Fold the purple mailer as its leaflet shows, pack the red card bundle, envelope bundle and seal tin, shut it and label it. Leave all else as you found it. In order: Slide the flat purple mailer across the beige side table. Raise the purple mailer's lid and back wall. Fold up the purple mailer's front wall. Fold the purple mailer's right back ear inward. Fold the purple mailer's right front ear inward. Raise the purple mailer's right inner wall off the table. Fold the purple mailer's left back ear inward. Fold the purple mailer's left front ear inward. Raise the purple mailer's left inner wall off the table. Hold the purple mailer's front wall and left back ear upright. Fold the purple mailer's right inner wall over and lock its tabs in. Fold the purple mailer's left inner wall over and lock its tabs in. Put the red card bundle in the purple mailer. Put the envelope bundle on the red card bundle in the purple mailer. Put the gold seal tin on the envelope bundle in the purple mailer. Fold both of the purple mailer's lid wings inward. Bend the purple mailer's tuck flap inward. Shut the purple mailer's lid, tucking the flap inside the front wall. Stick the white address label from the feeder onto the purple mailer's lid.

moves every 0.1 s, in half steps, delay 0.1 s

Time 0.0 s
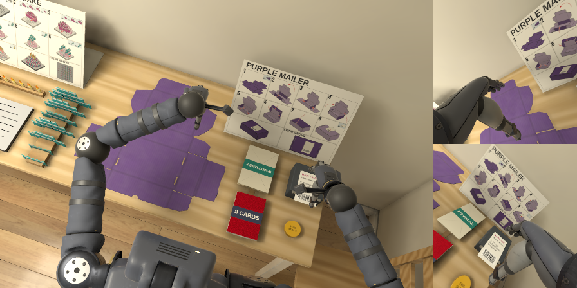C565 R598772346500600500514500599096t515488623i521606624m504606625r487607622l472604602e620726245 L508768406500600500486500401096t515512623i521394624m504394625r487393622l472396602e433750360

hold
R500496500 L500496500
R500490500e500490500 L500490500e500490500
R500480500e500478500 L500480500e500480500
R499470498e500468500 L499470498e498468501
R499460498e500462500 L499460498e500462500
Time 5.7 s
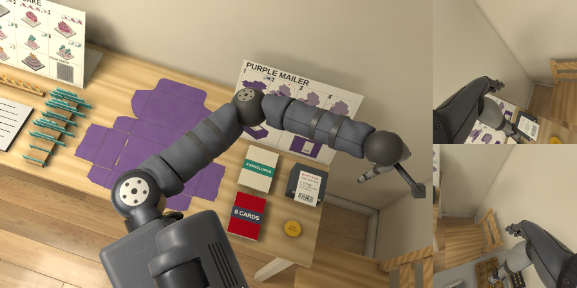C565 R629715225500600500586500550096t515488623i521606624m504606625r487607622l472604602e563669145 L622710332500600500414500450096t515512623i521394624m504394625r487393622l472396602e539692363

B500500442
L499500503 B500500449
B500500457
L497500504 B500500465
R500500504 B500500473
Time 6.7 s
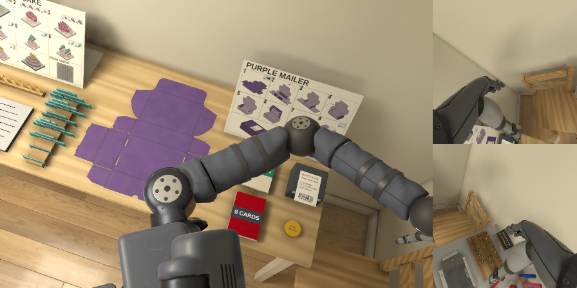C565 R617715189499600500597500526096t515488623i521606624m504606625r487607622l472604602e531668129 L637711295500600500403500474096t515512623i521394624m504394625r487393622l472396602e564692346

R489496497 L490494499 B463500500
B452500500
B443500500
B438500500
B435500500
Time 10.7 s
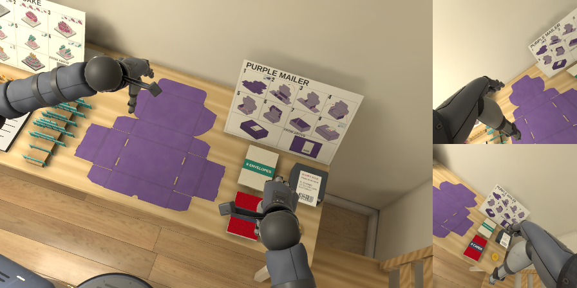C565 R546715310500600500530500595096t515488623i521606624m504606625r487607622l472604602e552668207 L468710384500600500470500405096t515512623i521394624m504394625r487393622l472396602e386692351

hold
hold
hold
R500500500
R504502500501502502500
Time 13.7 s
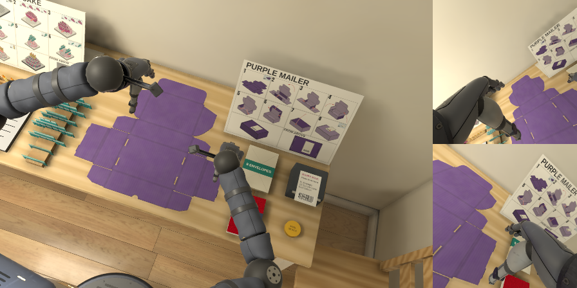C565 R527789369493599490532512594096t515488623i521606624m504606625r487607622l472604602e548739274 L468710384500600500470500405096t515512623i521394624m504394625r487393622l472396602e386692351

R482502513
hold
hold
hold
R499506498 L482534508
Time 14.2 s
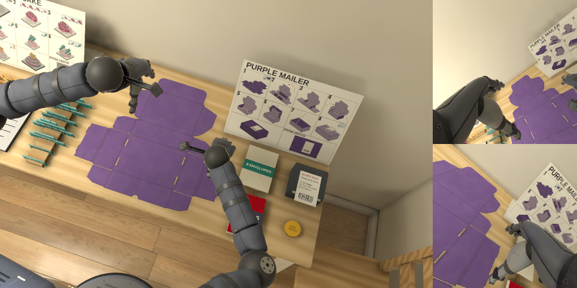C565 R523790372496599490530511595096t515488623i521606624m504606625r487607622l472604602e545739278 L468710384500600500470500405096t515512623i521394624m504394625r487393622l472396602e386692351

R499512498 L461572517498500501500
R498516501499500498500 L445602524496500500500
R498516501 L440614527496500500500
R500518500 L433628528497500502500e427570497
R502520499 L431636528497500502500e423568490
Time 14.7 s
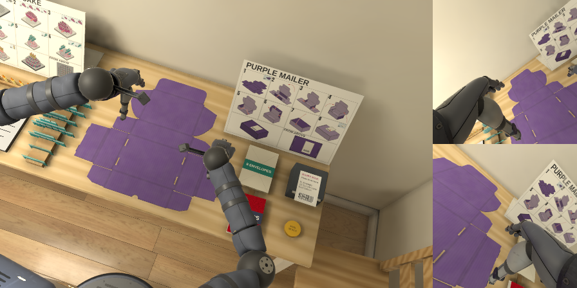C565 R522793372497599490530511595096t515488623i521606624m504606625r487607622l472604602e545741278 L458729388500600498470498405096t515512623i521394624m504394625r487393622l472396602e375705352

R501522497 L427642530496500500500e424570483
R499522498 L424644532496500500500e431564479
R498522501 L424644532497500502500
R498522501 L426640532497500502500
R500522500 L430634530497500502500
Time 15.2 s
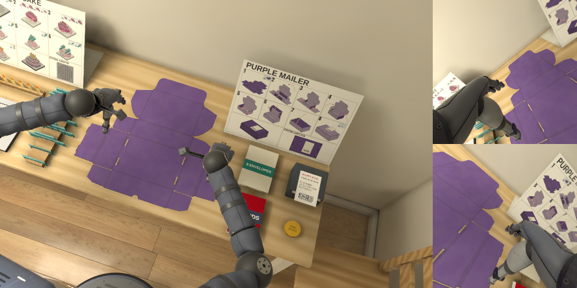C565 R522799372497599490530511595096t515488623i521606624m504606625r487607622l472604602e543743277 L437771397498600494470494405096t515512623i521394624m504394625r487393622l472396602e354726346

R502522499 L433626528497500502500
R502518499502500499500 L442610524e478534481
R500516500 L450596521497498499500e487526485
R500514500 L461574517
R501514497 L472554511
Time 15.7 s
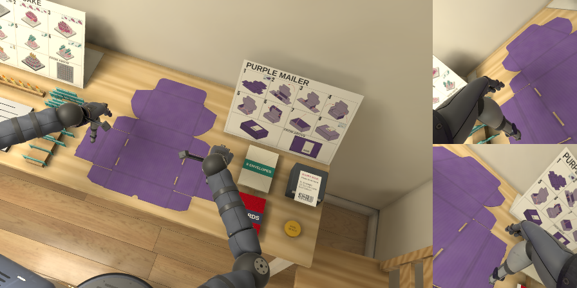C565 R523805372497599490530510595096t515488623i521606624m504606625r487607622l472604602e542745277 L421801404497599490470490405096t515512623i521394624m504394625r487393622l472396602e349735341

R501510497 L483530507
L492512502
R500502500
hold
hold
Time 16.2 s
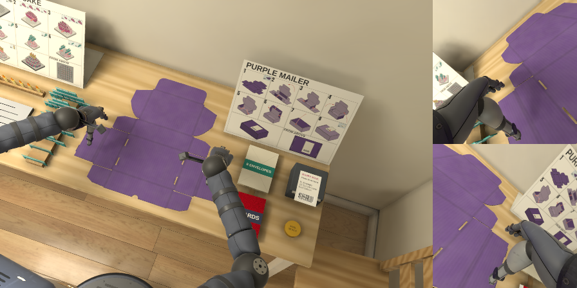C565 R523806372497600490530510595096t515488623i521606624m504606625r487607622l472604602e542746277 L418806405497600490471490405096t515512623i521394624m504394625r487393622l472396602e348736340

hold
R496526505 L497528506
R491552508 L492552509
R491554505 L493554504498502501500
R496534497 L496534497
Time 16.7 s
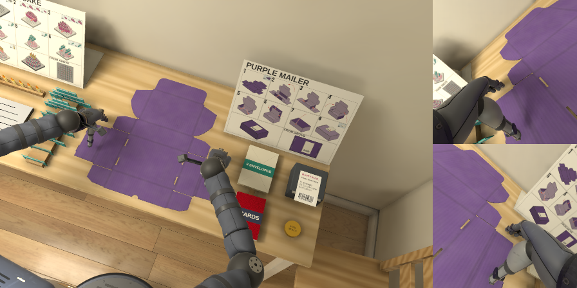C565 R521814373497599490530510595096t515488623i521606624m504606625r487607622l472604602e539749278 L417814406497599490470490405096t515512623i521394624m504394625r487393622l472396602e350740340

R496516484 L497518486
R493508472 L490510471
R488508454e522502469 L485510453
R482508439m500496501 L479508438m500505501
R476506421 L474508421m500506502e446496478
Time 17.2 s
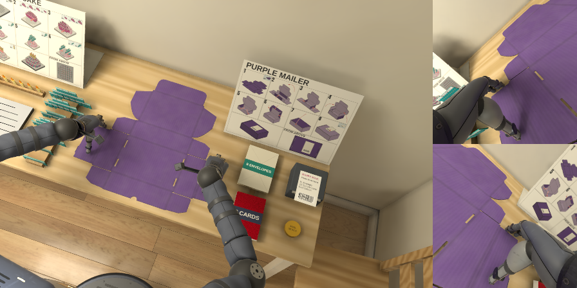C565 R519816367498600492530508595096t515488623i521606624m504610624r487607622l472604602e541750274 L415816400498600492470491405096t515512623i521394624m504389624r487393622l472396602e347741338

R472506410m500494502 L470508411m500507502e444494474
R471506408m500493502 L471508408m500508502e447496470
R474506414 L471508413m500508502e453496469
R478508425m500494501 L476508424m500508502
R482506439m500494501 L478506437
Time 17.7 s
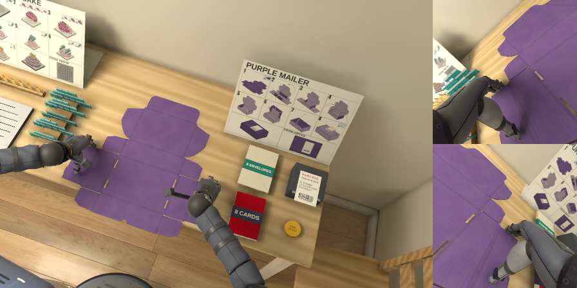C565 R513816345498600493530508595096t515488623i521606624m504608625r487607622l472604602e548751259 L409816379498600492470492405096t515512623i521394624m504392625r487393622l472396602e332740330

R486500459m500494501 L485498458m500508502
R493488479 L493488479
R501462502m500496501 L502466499
R507440521497502504500m500501500 L513448507m500498499
R513440532498504517500m500504499 L540460473502500499500m500495499
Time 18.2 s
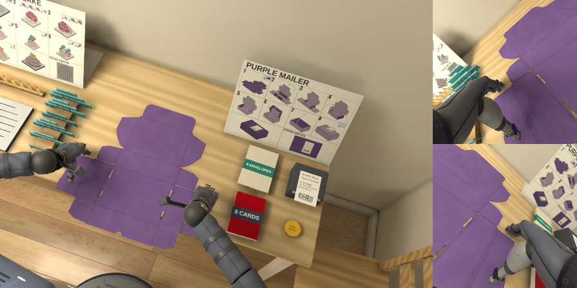C565 R511809340497599491530510595096t515488623i521606624m504602626r487607622l472604602e551748255 L407810372497600490470490405096t515512623i521394624m504399627r487393622l472396602e327737328

R517452539497508536500 L572480432504500500500m500495499e536524514
R523460545497514559500 L599494398506500499500e560548517
R529466551498520577500 L612496389508500498500e580562515
R529470552498526591500e491516496 L598502401508500498500e583562508
R527476551499528599500e474540503 L579506424506500499500e575550503
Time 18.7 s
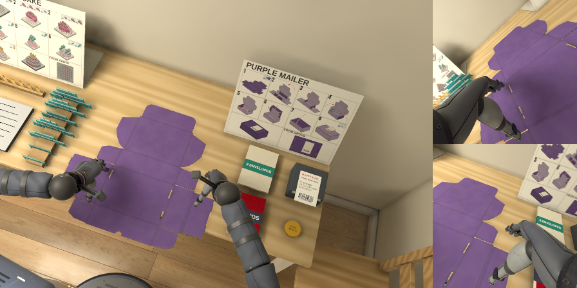C565 R515799351451587491532527591096t515488623i521606624m504606625r487607622l472604602e553744255 L429807351499600496470496405096t515512623i521394624m504394626r487393622l472396602e338746330

R523484549498528607500 L565518440503500498500e569546496
R521486550498528607500 L560528448503500498500e564544491
R517488546498526598500 L545526461503500498500
R513490539499524583500 L527518478
R509494527498516558500 L511508491
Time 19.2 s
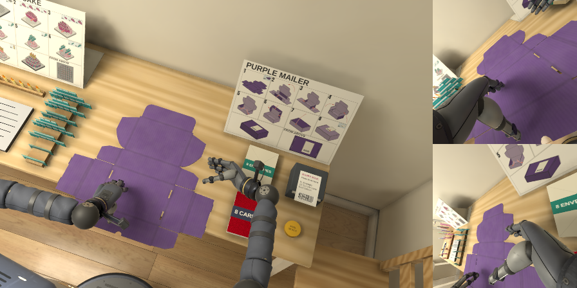C565 R518792365401513509515553583096t515488623i521606624m504606625r487607622l472604602e542756263 L444812338500600500470500405096t515512623i521394624m504394626r487393622l472396602e356758329

R503496517499510535500
R500496509500504516500 L497500499
hold
hold
hold
